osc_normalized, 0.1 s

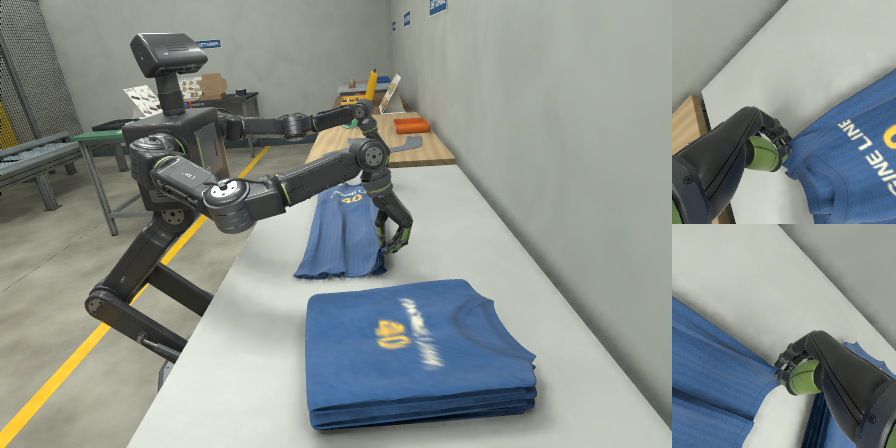R 590 -309 75, -35 0 -94, 94 -1 -35, 0, tips 17 45 123, 23 59 126, 3 57 125, -13 51 122, -28 53 109. L 593 296 73, -35 0 -94, -94 0 35, 0, tips 17 -47 121, 22 -61 126, 4 -58 125, -13 -53 122, -27 -55 109. Base. Camera 542 -1119 503, -7 91 -41, 100 4 -8

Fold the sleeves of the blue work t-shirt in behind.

[0.031, 0.001, -0.031, 0.000, 0.000, 0.000, 1.00, 0.000, 0.000, 0.000, 0.000, 0.000, 0.000, 0.000, 0.000, 0.000, 0.000, 0.000, 0.000, 0.000, 0.000, 0.000, 0.029, -0.001, -0.030, 0.000, 0.000, 0.000, 1.00, 0.000, 0.000, 0.000, 0.000, 0.000, 0.000, 0.000, 0.000, 0.000, 0.000, 0.000, 0.000, 0.000, 0.000, 0.000, 0.000, 0.000, 0.000]
